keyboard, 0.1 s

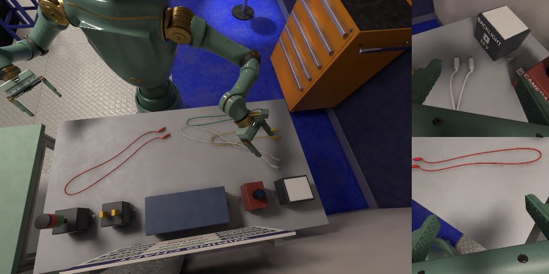R -610 668 415, 63 57 -53, -64 0 -77, 110. L 256 679 264, 67 58 -46, -56 -1 -83, 95. Base. Camera 840, 4 92 39, 100 -4 0

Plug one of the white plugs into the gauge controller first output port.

L> d8 f17 s5 x25
